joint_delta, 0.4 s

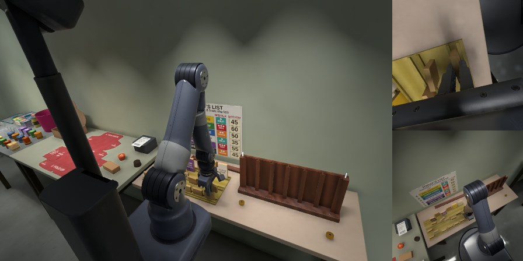R joints 0 45 123 1 12 -90, 336 2 44, 0 0 -100, -100 1 0, 10. Torso joints 528. Base. Camera -293 -367 764, 75 48 -46, 49 -87 -11

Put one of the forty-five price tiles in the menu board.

R536370497492632605490
